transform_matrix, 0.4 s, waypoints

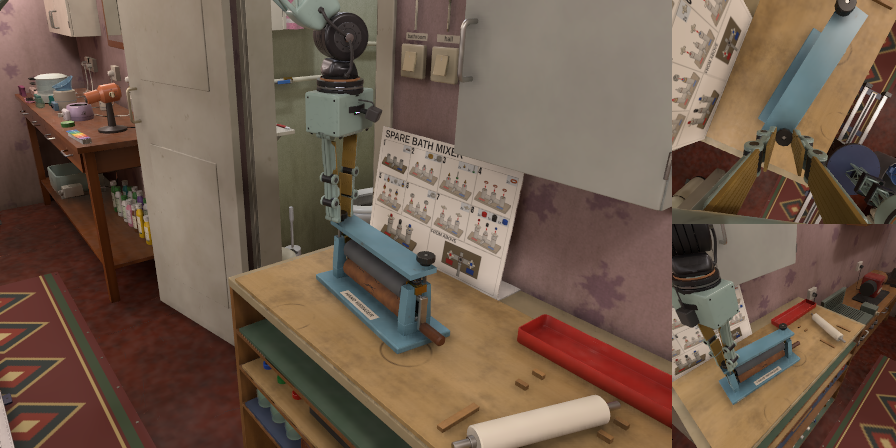R 806 -271 186, 0 0 -100, -96 -26 0, 31. Base. Camera 151 -1112 591, 56 73 -38, 79 -61 0
matrix: 0.263 -0.965 -0.002 0.806 -0.965 -0.263 0.003 -0.271 -0.003 0.001 -1.000 0.186; gripper: 0.031
base: 0.000 0.000 0.000

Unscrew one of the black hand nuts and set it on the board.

matrix: 0.797 -0.605 0.001 0.806 -0.605 -0.797 -0.002 -0.271 0.002 0.001 -1.000 0.186; gripper: 0.000
